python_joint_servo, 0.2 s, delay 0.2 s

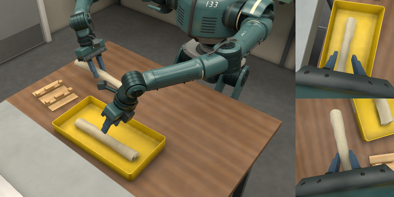R joints 88 55 -86 99 -75 77 -45, 476 -200 940, 1 38 -93, 100 -4 0, 28. L joints 94 9 -100 44 -67 66 -59, 653 31 934, 17 -37 -91, -99 -3 -17, 44. Torso joints 352. Base. Camera 1154 595 1697, -59 -48 -65, -63 77 0
right.servo_j([1.531, 0.962, -1.501, 1.732, -1.317, 1.336, -0.789])
right.gripper.move(0.028)
left.servo_j([1.635, 0.160, -1.753, 0.763, -1.165, 1.148, -1.038])
left.gripper.move(0.044)
torso.move(0.352)
base.move(0.000, 0.000, 0.000)

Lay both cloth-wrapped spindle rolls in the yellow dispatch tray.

right.servo_j([1.537, 0.701, -1.498, 1.502, -1.332, 1.342, -0.779])
right.gripper.move(0.000)
left.servo_j([1.738, 0.457, -1.788, 1.043, -1.095, 1.238, -0.962])
